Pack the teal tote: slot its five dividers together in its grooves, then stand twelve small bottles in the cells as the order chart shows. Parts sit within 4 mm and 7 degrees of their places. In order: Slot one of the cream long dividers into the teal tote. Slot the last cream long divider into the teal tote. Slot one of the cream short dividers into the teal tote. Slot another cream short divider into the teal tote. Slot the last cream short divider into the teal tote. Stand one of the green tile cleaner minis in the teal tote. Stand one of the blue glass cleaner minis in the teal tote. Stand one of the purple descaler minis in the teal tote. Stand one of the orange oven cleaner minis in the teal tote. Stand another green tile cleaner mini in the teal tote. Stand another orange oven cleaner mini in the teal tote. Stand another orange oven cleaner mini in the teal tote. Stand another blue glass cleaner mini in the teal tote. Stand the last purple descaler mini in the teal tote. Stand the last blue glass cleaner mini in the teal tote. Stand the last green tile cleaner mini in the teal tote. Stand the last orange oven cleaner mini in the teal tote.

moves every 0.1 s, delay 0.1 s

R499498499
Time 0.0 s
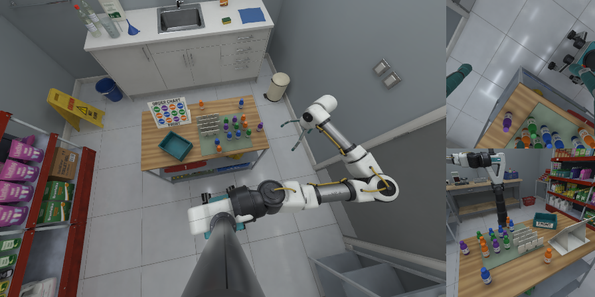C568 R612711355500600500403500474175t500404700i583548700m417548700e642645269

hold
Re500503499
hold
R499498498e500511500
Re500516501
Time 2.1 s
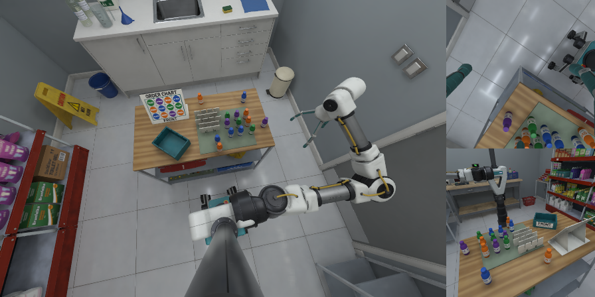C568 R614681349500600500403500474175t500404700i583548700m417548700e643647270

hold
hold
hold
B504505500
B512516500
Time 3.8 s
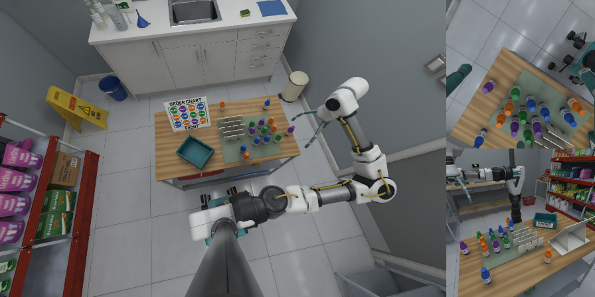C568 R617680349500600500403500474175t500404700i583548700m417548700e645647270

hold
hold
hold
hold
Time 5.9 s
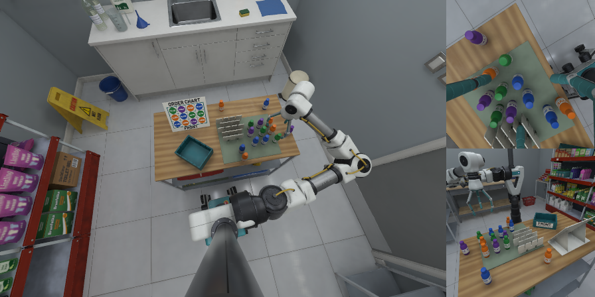C568 R582699362500600500426500432107t500440700i552530700m447530700e636654293

R450524521500476500500t500512500i490494500m510494500
R449524521501476500500t500512500i490494500m510494500e477517537
R450523521501476501500t500512500i490494500m510494500
R450523521501476501500t500512500i489494500m511494500
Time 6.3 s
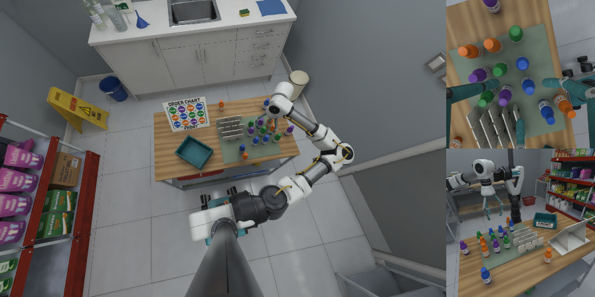C568 R566708369500600499447500415078t500456700i540523700m460523700e629661306

R450522520500476500500t500512500i489494500m511494500
R450522520500476500500t500513500i489494500m511494500
R450521521501475500500t500513500i489494500m511494500
R450520521501476500500t500512500i489494500m511494500e466514531
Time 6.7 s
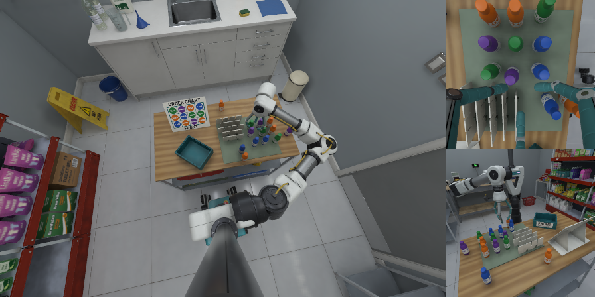C568 R550716376500600499472499404047t500472700i527515700m473516700e619667319

R450520521501476500500t500506500i495497500m505497500e468504529
R450521521501476500500t500503500i495497500m505497500e466503528
R450524521501477500500t500504499i495497499m505497499e463508527
R450528521501478500500t500509497i489494496m511494496e461513525
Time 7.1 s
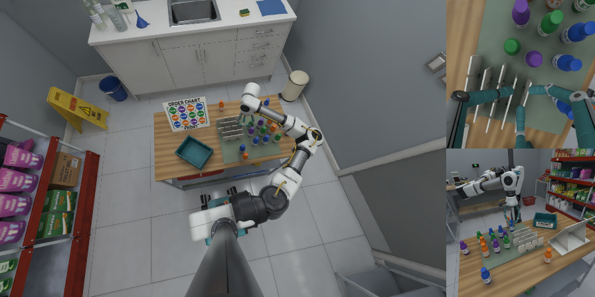C568 R532724384500600500502499400026t500481700i517510700m483510700e604670331

R453535520501482500500t500499500i499500500m501499500
R459539517501487501500t500497501m498501501
R471538511i505503502
R483532506
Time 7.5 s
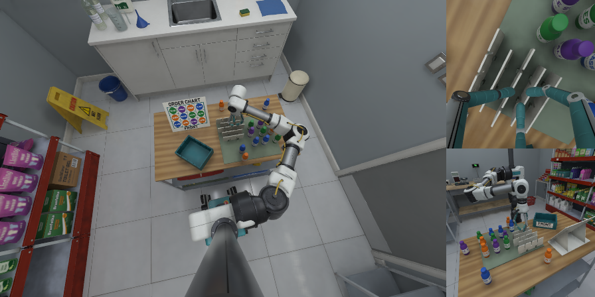C568 R519735390500600500519500402023t500482700i515509699m484509699e593676337

R493520502501499500500
hold
hold
R499500499500500500500
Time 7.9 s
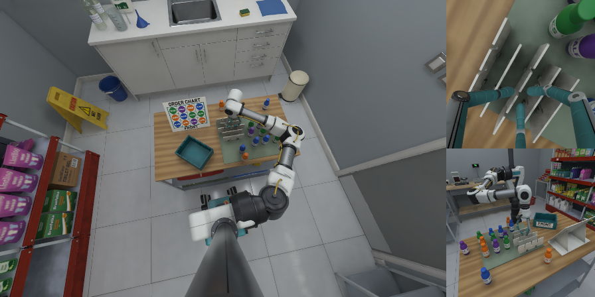C568 R517741391500600500520500402024t500481700i516510699m484509699e591678337

hold
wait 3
R499498498
R499497497
R498497497
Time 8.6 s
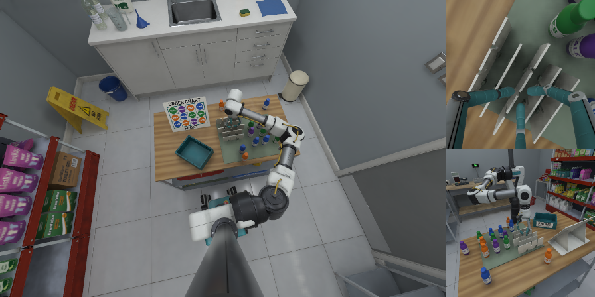C568 R517741391500600500520500402024t500481700i516510699m484509699e591678337

hold
hold
R499498499
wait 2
R499510499t500505500i496498500m504498500
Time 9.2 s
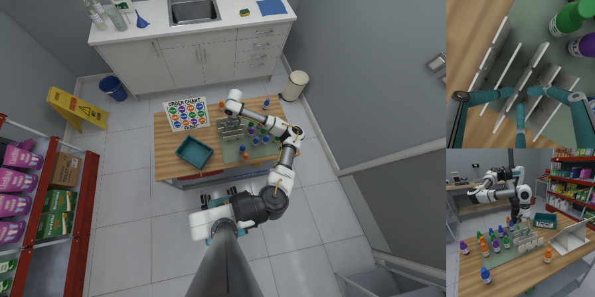C568 R517740391500600500520500402024t500481700i516510699m484509699e591678337

R498520499i496497500
R498522499t500505500i496497500m504498500
R498514499t500505500i496497500m504497500
Rt500505500i496498500m504497500
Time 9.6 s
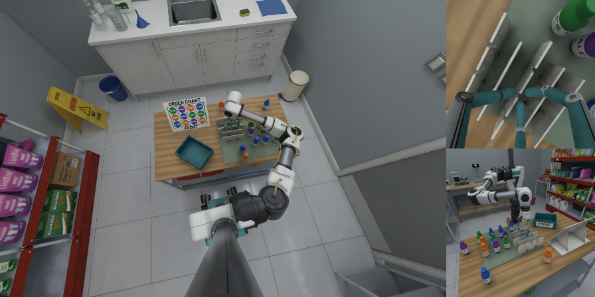C568 R517746391500600500520500402014t500487700i512507699m488507699e591681337

Rt500505500i496498500m504497500
Rt500505500i496498500m505498500
Rt500500499i496497500m501500500
R499498499i495497500
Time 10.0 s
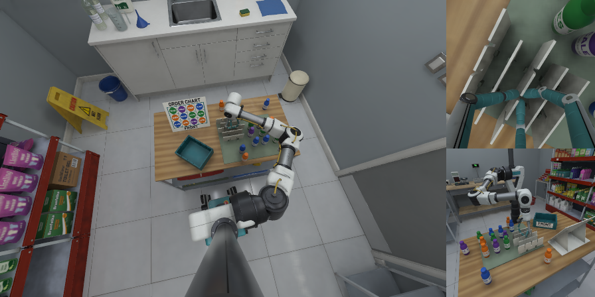C568 R516747391500600500520500402005t500491700i508505700m492505700e591681337

R499496499t500499499i495496499
R499489499t500505499i495497498m506496498
R499479499t500513496i488492494m515491494
R498463497t500520492i480488489m522487489
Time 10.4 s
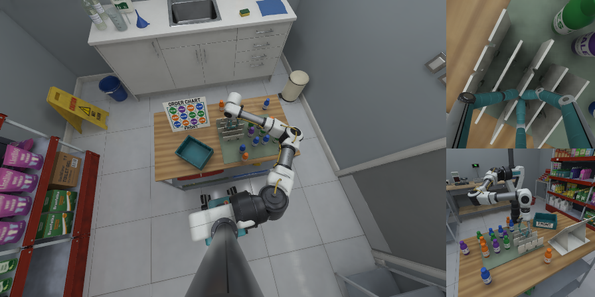C568 R516745391500600500520500402002t500490699i505504700m494504699e591680337

R494451494t500520492i478486488m522486489
R484444487500503500500m522486488e494476509
R472446478500506500500i479485488e490468512
R460457469500510500500e484472513
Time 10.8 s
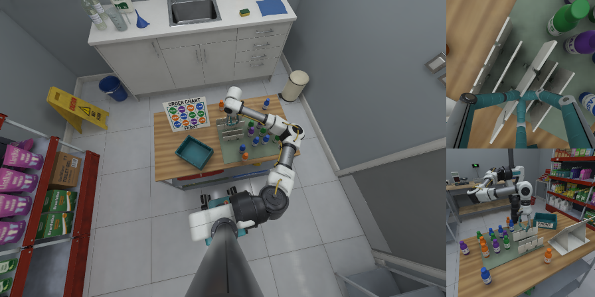C568 R515733389500600500519500402000t500493698i504504699m496504699e590675338

R452469462500514500500e478474514
R446483457499517500500e473480514
R444491456499518500500e471487513
R443497455499519500500e465494513
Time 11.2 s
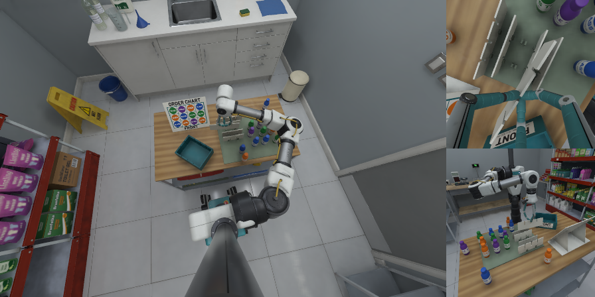C568 R499722377500600500503500400000t500493699i504503699m496503698e581665344

R443498455500519500500
R442499455500519500500e459493512
R442499454500519500500e458488511
R443500455500519501500e456489509
